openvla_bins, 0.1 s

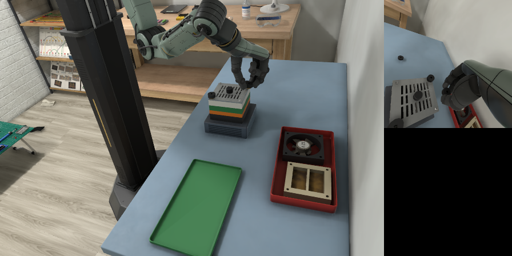R 176 -141 893, 12 80 59, 91 -33 26, 16, tips 20 38 148, 31 74 150, 8 73 149, -14 52 67. Camera 623, -12 -79 -60

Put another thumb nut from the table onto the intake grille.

121 133 125 128 124 124 2 128 127 128 128 128 128 128 128 128 128 128 128
